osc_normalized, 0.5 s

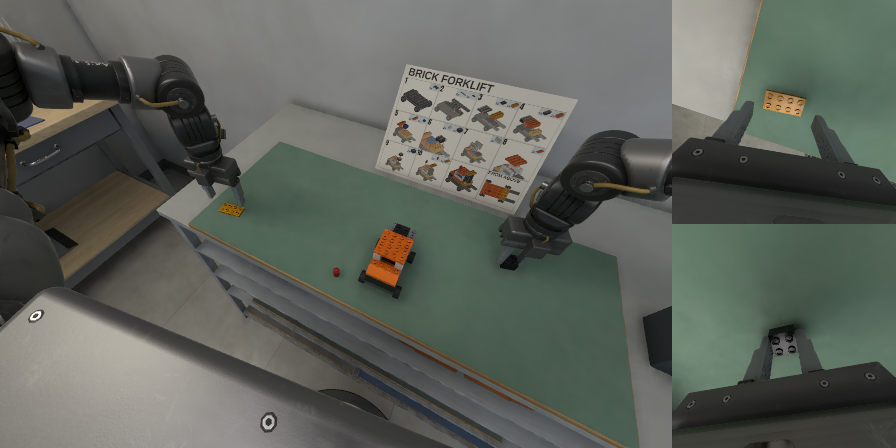R 564 -249 36, 0 0 -100, 10 -99 0, 30. L 495 459 73, 0 0 -100, 2 -100 0, 78. Base. Head 19 52. Camera 122 25 585, 59 20 -78, 33 -94 0

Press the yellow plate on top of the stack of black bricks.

[-0.101, 0.412, 0.316, 0.003, -0.003, -0.111, 0.98, 0.000, 0.000, 0.000, 0.000, 0.000, 0.000, -0.41, 0.000, 0.000, 0.000, 0.000, 0.000]
